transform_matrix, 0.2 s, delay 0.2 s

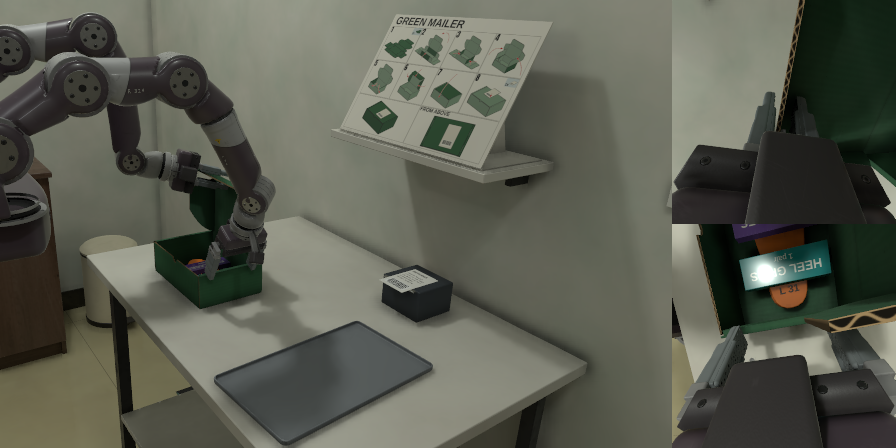R 499 -130 89, -1 47 -88, 100 0 0, 93. L 574 47 238, 93 -25 -27, -28 0 -96, 21. Base. Camera -78 -1215 632, 59 74 -33, 79 -61 5
right matrix: -0.001 1.000 -0.006 0.499 0.882 0.004 0.471 -0.130 0.471 -0.005 -0.882 0.089; gripper: 0.093
left matrix: -0.237 -0.281 0.930 0.574 -0.969 0.001 -0.247 0.047 0.069 -0.960 -0.272 0.238; gripper: 0.021
base: 0.000 0.000 0.000

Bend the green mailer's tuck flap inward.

right matrix: 0.003 1.000 -0.003 0.497 0.890 -0.001 0.455 -0.129 0.455 -0.005 -0.890 0.077; gripper: 0.094
left matrix: -0.238 -0.246 0.940 0.581 -0.969 -0.001 -0.246 0.048 0.061 -0.969 -0.238 0.231; gripper: 0.025
